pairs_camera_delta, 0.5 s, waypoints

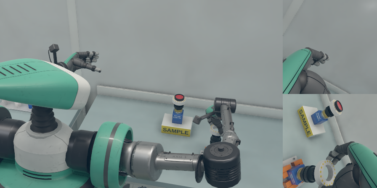R 293 131 1509, 30 73 61, -30 -54 79, 52, tips 15 14 124, 23 81 126, 6 81 126, -10 42 59, -21 40 53. L -170 -122 1497, 96 8 26, 17 57 -81, 96, tips 15 12 123, 21 -106 124, 4 -106 125, -13 -107 122, -28 -104 102. Base. Camera 1126, 1 -82 -57

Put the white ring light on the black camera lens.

R: position x=+0 y=+15 z=+6 rotation rx=-0.4 ry=-0.2 rz=+0.3 grip=-16 thumb thumb_x=+0 thumb_y=+6 thumb_z=+0 index index_x=+0 index_y=-3 index_z=-1 middle middle_x=+0 middle_y=-3 middle_z=-1 ring ring_x=+0 ring_y=+0 ring_z=+0 little little_x=+0 little_y=+0 little_z=+1 | L: position x=+0 y=+0 z=+1 rotation rx=-0.1 ry=-0.1 rz=-0.1 | base forward=+0 left=+0 turn_left=+0.0
